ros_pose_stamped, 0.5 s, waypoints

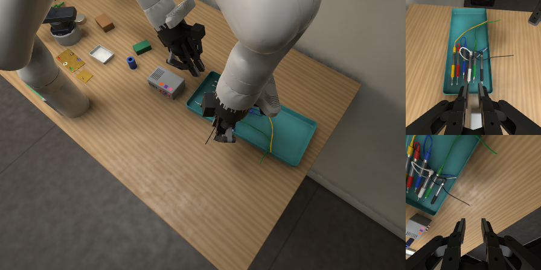R 511 -549 170, -17 1 -98, -6 -100 0, 30. L 477 -339 145, 42 -36 -83, -64 -77 1, 17. Camera 456 -775 654, 3 40 -92, 99 -12 -2
right_pose: {position: {x: 0.5107, y: -0.5495, z: 0.1699}, orientation: {x: -0.996, y: 0.029, z: 0.087, w: 0.004}}
right_gripper: {position: 0.0299}
left_pose: {position: {x: 0.4767, y: -0.3392, z: 0.1453}, orientation: {x: 0.900, y: -0.325, z: 0.273, w: 0.102}}
left_gripper: {position: 0.0170}

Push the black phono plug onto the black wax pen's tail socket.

right_pose: {position: {x: 0.5106, y: -0.5494, z: 0.1700}, orientation: {x: -0.996, y: 0.029, z: 0.087, w: 0.003}}
left_pose: {position: {x: 0.4714, y: -0.3242, z: 0.1565}, orientation: {x: 0.901, y: -0.324, z: 0.270, w: 0.098}}
